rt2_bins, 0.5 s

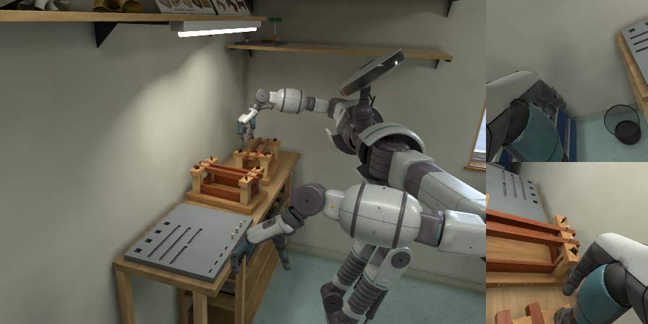R 496 -657 271, 1 1 -100, 85 52 1, 10, tips 21 36 154, 24 80 155, 9 55 93. L 479 497 265, 0 0 -100, -100 0 0, 119, tips 22 14 152, 30 -130 154, 6 -130 154. Base. Camera 563 1358 920, -2 -93 -37, -100 2 2

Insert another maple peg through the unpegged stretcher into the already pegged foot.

0 150 224 128 128 126 127 232 128 128 128 128 128 128 128 128 128 128 128 128 128 128 128 0 128 128 128 128 128 128 128 128 128 128 128 128
